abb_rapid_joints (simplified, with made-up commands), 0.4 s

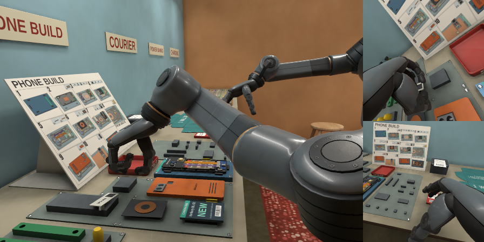R joints 131 137 -142 117 -70 43 -172, 455 -326 910, 4 52 -85, 100 -8 0, 96, tips 17 -13 122, 29 106 123, 6 107 125, -18 107 121. L joints 52 43 -50 100 29 -90 68, 660 149 848, 1 9 -100, -97 -24 -3, 8, tips 18 -28 107, 25 -62 109, 6 -44 75, -13 -40 66. Torso joints 522. Base. Camera 404 633 1083, 26 -94 -21, -97 -26 -3
T_ROB_R: MoveAbsJ [131.2,137.2,-142.2,117.0,-69.8,42.9,-172.1], v10, fine, tool0;
T_ROB_R: g_MoveTo 96.0;
T_ROB_R: Set_thumb [16.9,-12.7,121.9];
T_ROB_R: Set_index [29.1,106.0,123.5];
T_ROB_R: Set_middle [5.6,107.0,124.6];
T_ROB_R: Set_ring [-18.0,106.8,121.1];
T_ROB_L: MoveAbsJ [52.3,42.7,-49.9,99.9,29.4,-89.8,67.6], v10, fine, tool0;
T_ROB_L: g_MoveTo 8.2;
T_ROB_L: Set_thumb [17.6,-28.1,107.4];
T_ROB_L: Set_index [25.3,-61.7,108.7];
T_ROB_L: Set_middle [5.6,-43.9,74.7];
T_ROB_L: Set_ring [-13.1,-40.1,66.4];
Set_torso [522.1];
Set_base [0.0,0.0,0.0];

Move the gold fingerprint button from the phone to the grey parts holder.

T_ROB_R: Set_thumb [16.8,-12.7,121.9];
T_ROB_R: Set_index [29.1,105.9,123.5];
T_ROB_L: MoveAbsJ [55.0,33.8,-53.8,102.5,27.8,-96.7,76.2], v300, fine, tool0;
T_ROB_L: g_MoveTo 6.4;
T_ROB_L: Set_index [25.7,-60.6,108.7];
T_ROB_L: Set_middle [5.6,-43.9,74.8];
T_ROB_L: Set_ring [-13.3,-39.9,65.9];
Set_base [0.1,0.0,0.0];
